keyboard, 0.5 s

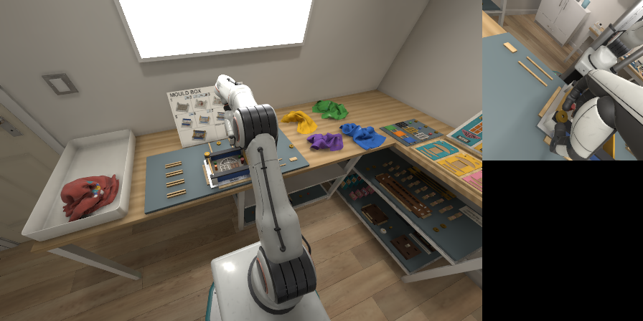R 6 586 634, -2 100 0, 46 1 -89, 16, tips 24 40 155, 24 92 157, 9 62 97, -14 59 84, -31 57 77. Base. Camera 669, 0 74 68, 100 0 0

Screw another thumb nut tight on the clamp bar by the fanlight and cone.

> d4 q60 x1 thumb 0 1 0 middle 0 0 4 ring 0 -2 9 little 1 -1 5
